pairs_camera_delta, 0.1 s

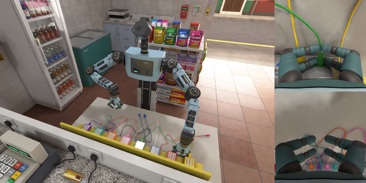R -194 149 1319, 0 80 61, 95 20 -26, 18, tips 19 -17 109, 19 17 109, -19 17 109, -19 -17 109. L 308 456 1043, -1 80 60, 94 20 -26, 0, tips 19 8 107, 19 -8 107, -19 -14 107, -19 14 108. Base. Camera 1013, 0 -80 -61

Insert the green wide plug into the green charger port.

R: position x=+0 y=+0 z=+0 grip=+1 thumb thumb_x=+0 thumb_y=-1 thumb_z=+0 index index_x=+0 index_y=+0 index_z=+0 middle middle_x=+0 middle_y=+0 middle_z=+0 ring ring_x=+0 ring_y=+0 ring_z=+0 | L: position x=-1 y=+1 z=+0 rotation rx=+0.3 ry=+0.1 rz=+0.0 grip=+25 thumb thumb_x=+0 thumb_y=+14 thumb_z=+3 index index_x=+0 index_y=-14 index_z=+3 middle middle_x=+0 middle_y=-6 middle_z=+2 ring ring_x=+0 ring_y=+5 ring_z=+1
